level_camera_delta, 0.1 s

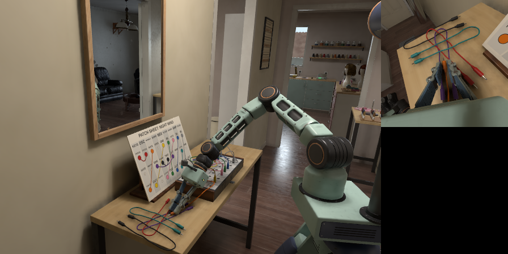R -39 624 970, -50 71 -49, -70 0 71, 18. Base. Camera 1450, 1 28 96, 100 -3 0

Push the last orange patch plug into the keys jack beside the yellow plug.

R500507500500500500497 B500500500
